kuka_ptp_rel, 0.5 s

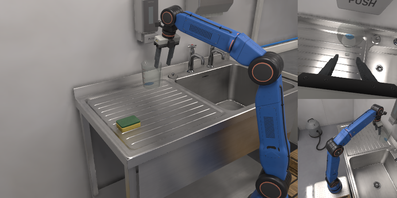R joints 67 9 65 -6 91 21, 503 -689 1067, 1 -27 -96, -100 -1 0, 69. Camera 1291 434 1550, -47 -76 -45, -85 53 -1

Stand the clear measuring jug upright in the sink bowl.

PTP_REL {A1 0.55, A2 -0.23, A3 7.40, A4 0.10, A5 -7.19, A6 0.14}
